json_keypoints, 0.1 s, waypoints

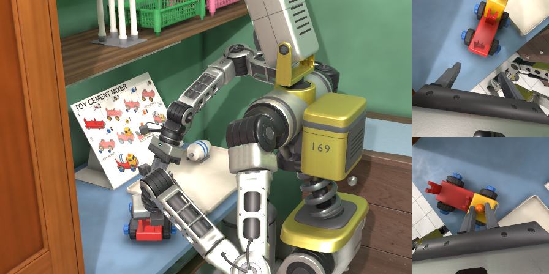R 434 69 118, 20 40 -90, 89 -45 0, 21. L 295 265 119, 38 -45 -81, -77 -64 0, 86. Base. Camera -505 1361 913, 47 -79 -38, -86 -50 -1
{"right": {"points": [409.9, 21.1, 225.2, 416.1, 78.0, 117.7, 452.5, 59.5, 117.8]}, "left": {"points": [250.1, 318.7, 215.8, 254.8, 231.2, 118.3, 336.0, 298.7, 118.8]}, "base": [0.0, 0.0, 0.000]}

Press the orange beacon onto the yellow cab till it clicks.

{"right": {"points": [409.2, 21.6, 225.2, 410.8, 80.7, 117.6, 457.1, 56.8, 117.7]}, "left": {"points": [251.0, 318.7, 216.2, 254.5, 231.5, 118.3, 336.3, 298.3, 118.7]}, "base": [0.0, 0.0, -0.001]}
